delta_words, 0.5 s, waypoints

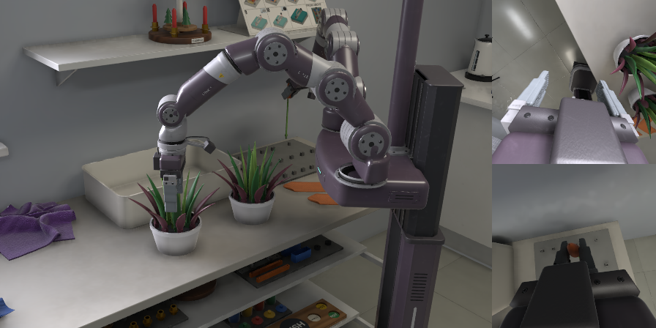R 185 652 2288, -43 72 55, 79 1 61, 21. L -162 638 1295, 0 100 0, 3 0 100, 94. Base. Camera 922, 1 39 92, 100 -2 0

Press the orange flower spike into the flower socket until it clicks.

R left 69 up 54 near 171 tipnear 12 tipright 6 close 21 L away 1 tipaway 0 B500500500
